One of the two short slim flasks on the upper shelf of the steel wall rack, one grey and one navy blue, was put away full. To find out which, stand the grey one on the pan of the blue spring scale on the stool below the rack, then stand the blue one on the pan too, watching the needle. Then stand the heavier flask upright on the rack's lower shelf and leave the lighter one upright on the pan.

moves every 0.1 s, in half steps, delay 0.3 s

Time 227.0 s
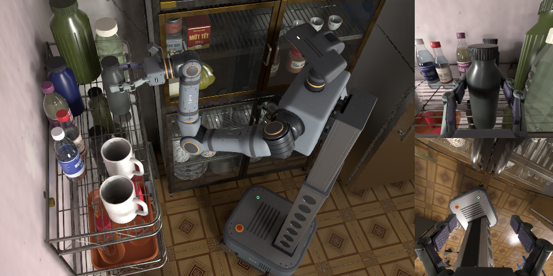C554 R598894539500600500584500555106e664818495 L445708448403507478477500597065e506783448

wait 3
L503478500
L503454500
L504424499
L507404500
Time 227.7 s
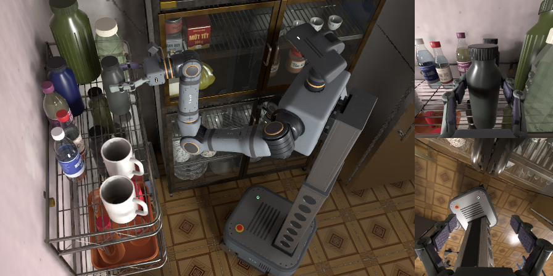C554 R598894539500600500584500555106e664818495 L445708448403507477477500597065e506783448

L509398499
L507404500
L507430500
hold
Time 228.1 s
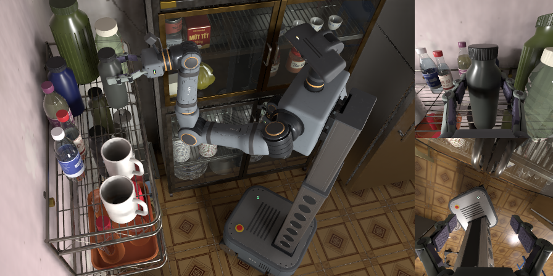C554 R598894539500600500584500555106e664818495 L444698448403508477477500597065e504775452

hold
L504492499
hold
hold
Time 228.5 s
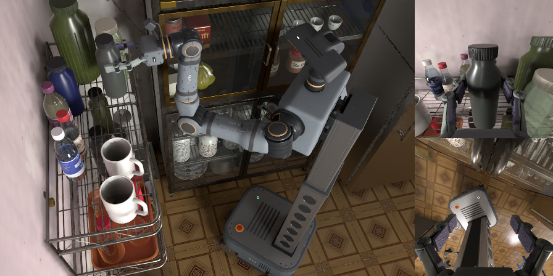C554 R598894539500600500584500555106e664818495 L445688448403508478477500597065e504764456

hold
hold
R503500500
hold
L506496501
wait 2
L528484522498510501500
L549474546498520501500
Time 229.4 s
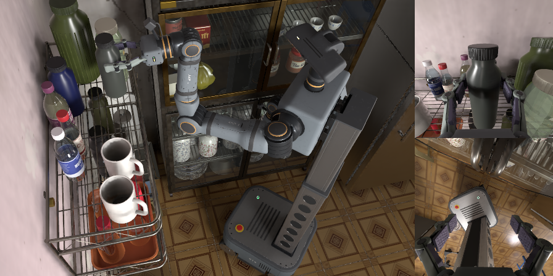C554 R598894539500600500584500555106e664818495 L445687448403508478477500597065e504763456

L575466572500530503500
L588468590501536502500
L593478601501540502500
L589492606500542500500
L582512606500544500500
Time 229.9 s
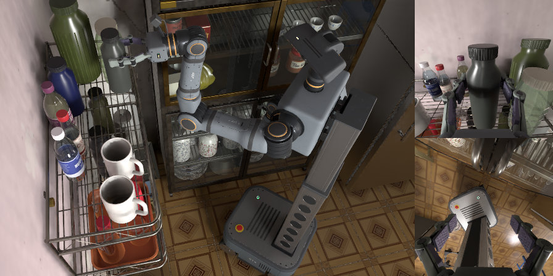C554 R598894539500600500584500555106e664818495 L449685452401507485485500599065e505761460

L572532606500544500500
L559554601500544500500
L544572594500544500500
L528590585500544500500
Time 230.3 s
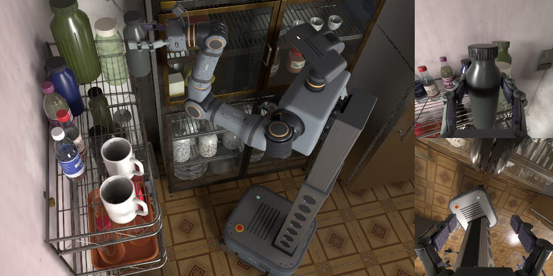C554 R598894539500600500584500555106e664818495 L463683468400507506506500600065e510759471

L515606577500544500500
L505618570499542498500
L499628564499540498500
L496634564499540498500
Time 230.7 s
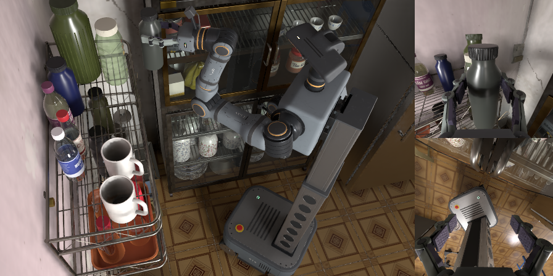C554 R598894539500600500584500555106e664818495 L471693483404506528528500596065e516768477

L495638562499538498500
L497634561499536498500
L498622556499532498500
L499588540
